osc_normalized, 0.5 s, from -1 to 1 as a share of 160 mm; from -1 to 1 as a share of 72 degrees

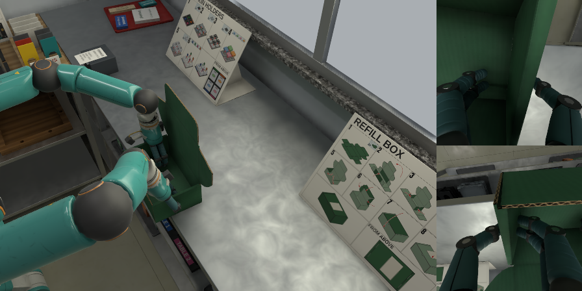R 573 -125 52, 37 -1 -93, 6 100 1, 16, tips 0 -14 144, 12 20 146, -12 18 146. L 611 96 21, 0 3 -100, 0 100 3, 72, tips 0 45 145, 12 -45 146, -12 -43 146. Base. Camera 333 -738 948, 37 59 -72, 84 -54 0

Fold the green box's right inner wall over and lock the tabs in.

[0.008, 0.000, 0.017, 0.154, -0.013, 0.025, 1.00, 0.000, 0.000, 0.000, 0.000, 0.000, 0.000, 0.000, -0.006, 0.003, 0.002, -0.005, 0.001, 0.000, 0.000, 0.000, -0.16, 0.000, 0.000, 0.000, 0.000, 0.000, 0.000, 0.000, -0.008, 0.000, 0.000, 0.000, 0.000]
